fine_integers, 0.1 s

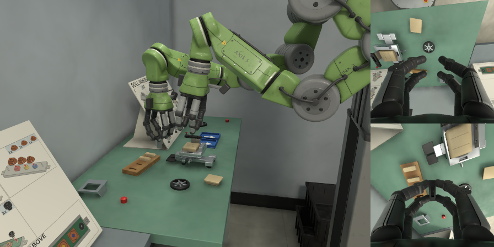R 514 75 918, 0 0 -100, -96 27 0, 7, tips 18 -11 145, 18 11 146, -18 12 146, -18 -11 145. L 374 182 999, 17 3 -99, -1 100 3, 23, tips 19 20 147, 18 -20 147, -18 -20 147, -18 19 146. Base. Camera 119 918 1245, 32 -90 -29, -94 -34 -1
51427,7471,91798,-18963,25002,0,668,1841,-1134,14481,1842,1134,14587,-1842,1184,14565,-1842,-1091,14518,37431,18247,99890,-153,29746,424,2338,1855,1960,14660,1842,-1978,14657,-1842,-1968,14705,-1842,1926,14610,0,0,0

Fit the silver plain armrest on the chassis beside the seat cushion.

49758,6762,92260,-23181,21244,-1,0,1841,2142,12300,1842,-3631,10654,-1842,-3514,10765,-1842,3534,10791,37460,18246,99881,-156,29741,424,2382,1855,1962,14665,1842,-2014,14688,-1842,-1958,14709,-1842,1935,14605,3,2,1
